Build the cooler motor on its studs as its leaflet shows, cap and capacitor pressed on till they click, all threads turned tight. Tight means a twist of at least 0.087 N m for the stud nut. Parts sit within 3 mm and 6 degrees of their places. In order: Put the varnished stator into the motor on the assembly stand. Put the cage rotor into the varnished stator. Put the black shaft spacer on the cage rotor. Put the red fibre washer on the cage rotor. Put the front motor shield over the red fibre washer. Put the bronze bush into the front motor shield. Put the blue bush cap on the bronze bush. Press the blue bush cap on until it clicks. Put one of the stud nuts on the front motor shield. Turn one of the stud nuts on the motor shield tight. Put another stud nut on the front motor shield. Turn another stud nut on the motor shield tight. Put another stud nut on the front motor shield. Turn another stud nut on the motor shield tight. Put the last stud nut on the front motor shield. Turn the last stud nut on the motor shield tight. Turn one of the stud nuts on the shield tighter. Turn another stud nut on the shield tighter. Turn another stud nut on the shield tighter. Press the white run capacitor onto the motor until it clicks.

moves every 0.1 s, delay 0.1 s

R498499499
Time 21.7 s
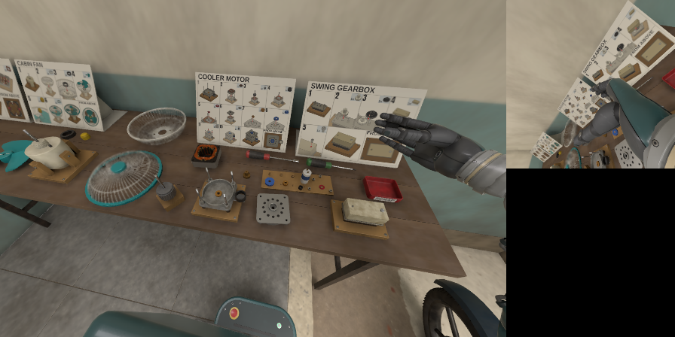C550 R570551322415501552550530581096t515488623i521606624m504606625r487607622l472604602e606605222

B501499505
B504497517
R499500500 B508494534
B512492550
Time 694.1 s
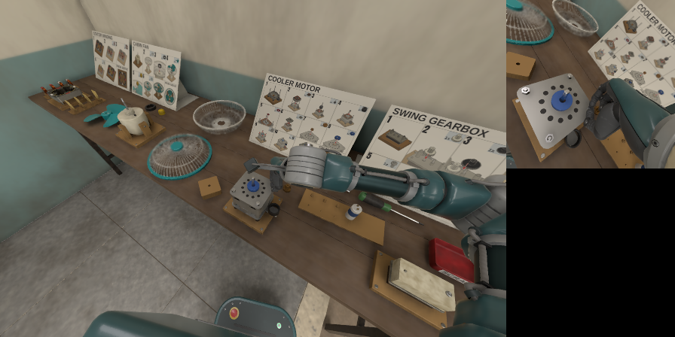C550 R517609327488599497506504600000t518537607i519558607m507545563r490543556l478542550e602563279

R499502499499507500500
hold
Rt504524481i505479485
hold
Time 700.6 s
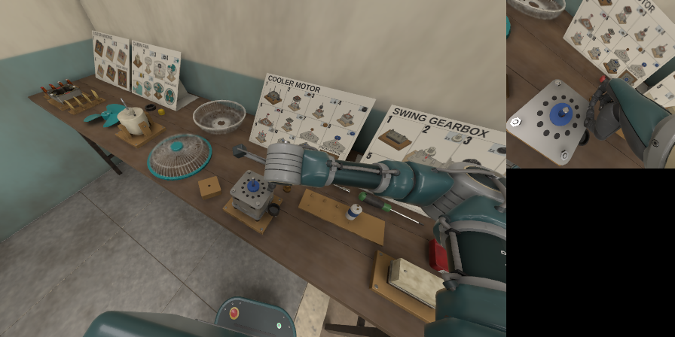C550 R517609327488599497543508590000t517537606i519558607m507545563r490543556l478542551e593564287

R499502499499505500500
hold
hold
Rt504518488i503484490
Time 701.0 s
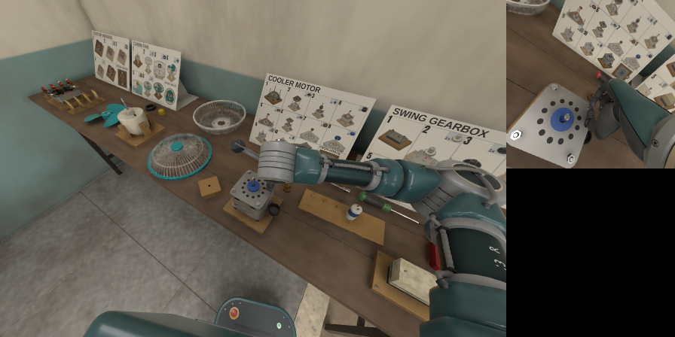C550 R517609327487599497552509585000t516537606i519558607m507546563r490543556l478542551e591565289

R499502500500499500500t501507496i501494497
R499502500500495500500t500499500i500501500
R499502500501490500500t500498500
R499502500503475500500t500498500i500503500
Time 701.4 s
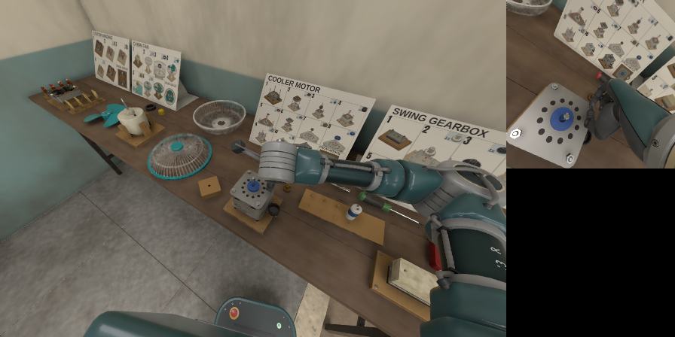C550 R517609327487599497549509587000t516537606i519558606m507546563r490543556l478542551e591565289

R499501500505460501500t500498500
R500500499506452502500t500498500i499504501e537494466
R500500499507451502500t500498500
R499499499507451502500i499503501
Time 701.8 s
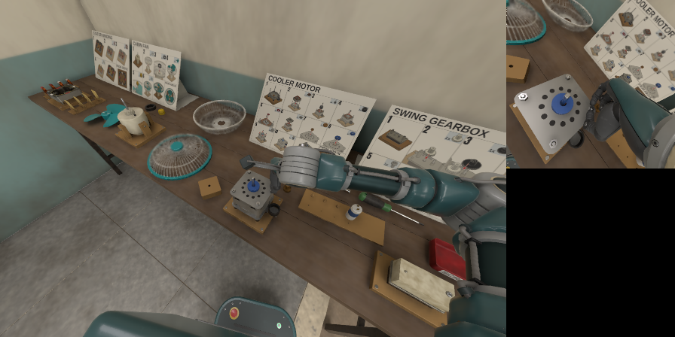C550 R517610327488599496501504600004t516534606i519561606m507546563r490543556l478542551e602563279

R498499500507452503500e520488477
R498499501506457503500
R499499501506462503500i500499500
R499499500505468502500i501498500
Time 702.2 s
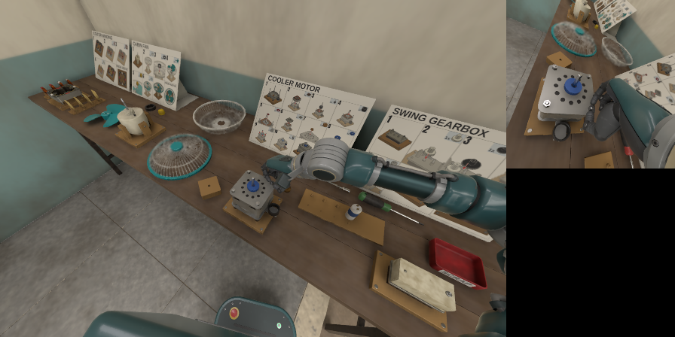C550 R517610327489599497438495578007t517533605i518564607m507546563r490543556l478542551e610559270

R499499500503481502500t499499501e501498499
hold
hold
hold
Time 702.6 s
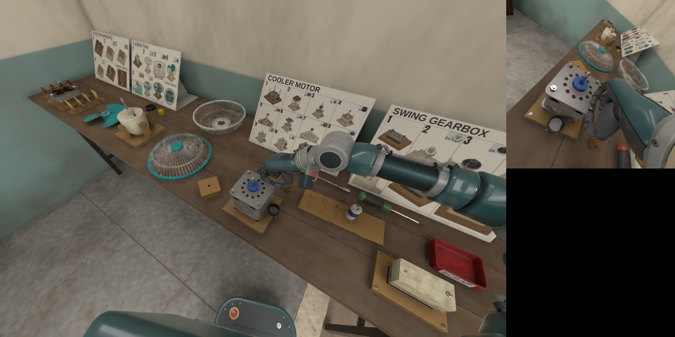C550 R517610327487599498417491556006t516532606i519562607m507546563r490543556l478542551e610558270

Rt500501500
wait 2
Rt502504501i500496501m500498512r500497510l501497509
hold
Ri500496500
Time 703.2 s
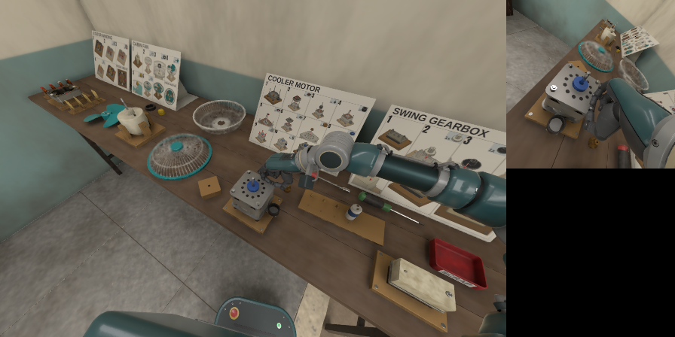C550 R517610327487599498418491556002t517535606i519560608m507543569r490541561l479540555e610558270

Rt501498499i500499499
Rt501507495i501491494m500500499r500500499l500500499
Rt502517489i503483488m500500497r500500497l500500497
Rt503523485i505479484l501500497
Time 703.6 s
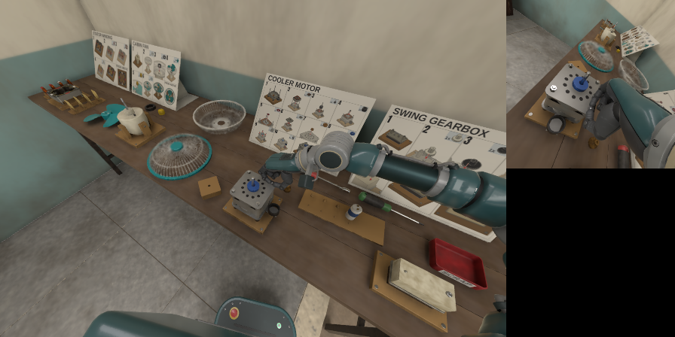C550 R517610327487599497418491556000t518535605i518558607m507543574r490540565l479539559e610558270

Rt503521487i505480487m500500497r500500497l501501497
Rt503522485i504479485m500500497r500500497
Rt503523484i505478484m500500497l500500498
Rm500500497r500500497l500500498
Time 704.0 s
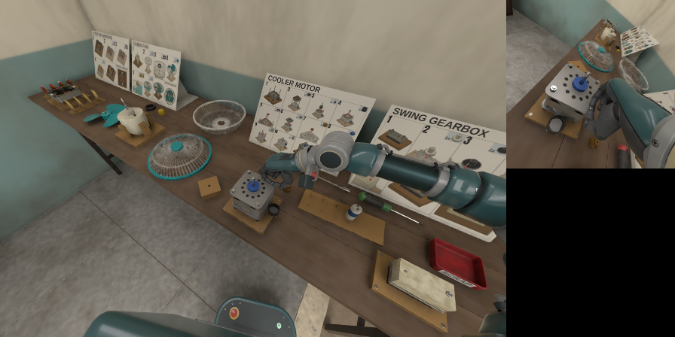C550 R517610327487599497418491556000t517536606i519558608m507544569r490540561l479540555e610558270

Rm500500497l500500498
hold
R499501499499507499500m500500497r500501498l500501498
R499501498497520499500
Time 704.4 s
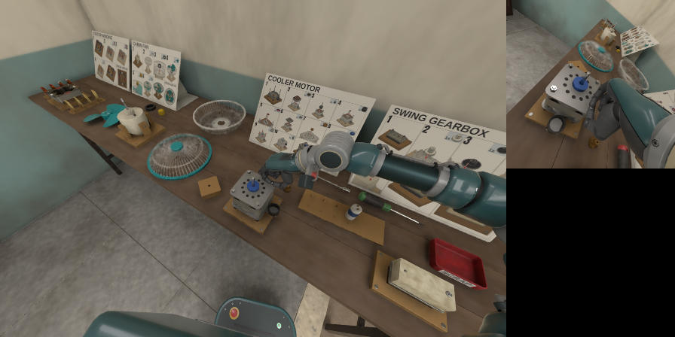C550 R517610327487599497418491557000t517537606i519558608m507544566r490540559l479540553e610558270

R499501498497522499500
R499501499499512499500t505522484m500501498r500501499l500501499
hold
hold
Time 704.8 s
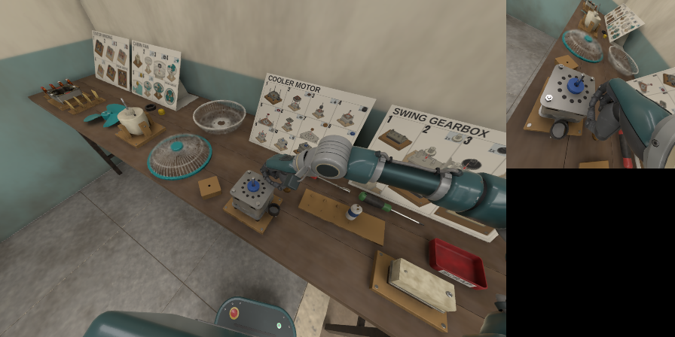C550 R517610327488599498433493574000t515537606i519557608m507544563r490541557l478541551e610557270

R499501499498513499500r499501499
R500501499496525499500
R500501499498520500500
hold
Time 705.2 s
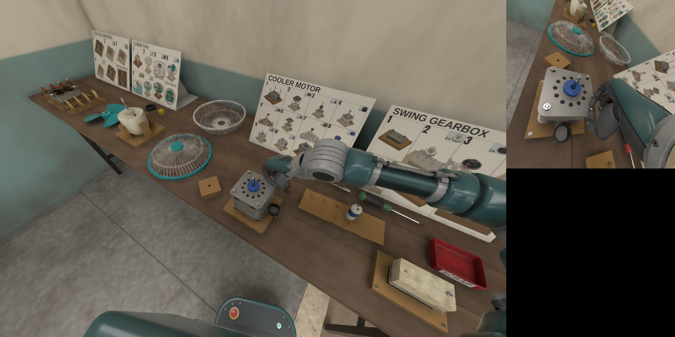C550 R517609327488599497450496587000t514537606i519557608m507545563r490542556l478542551e610557271

hold
hold
R500501499497514499500t509522483r500501499
R500501499496525499500
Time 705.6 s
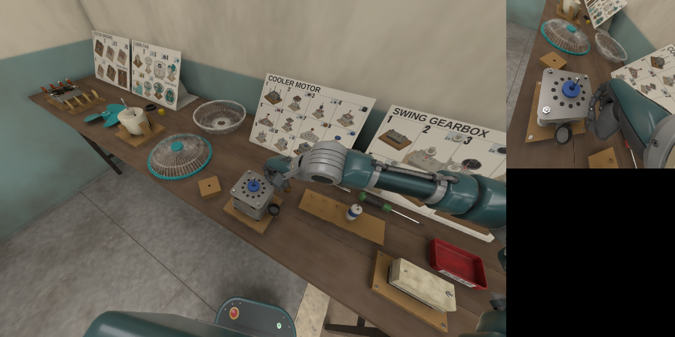C550 R517609327487599498454496589000t514537606i519557608m507545563r490542556l478542551e609558271

R500501499497520499500
hold
hold
hold
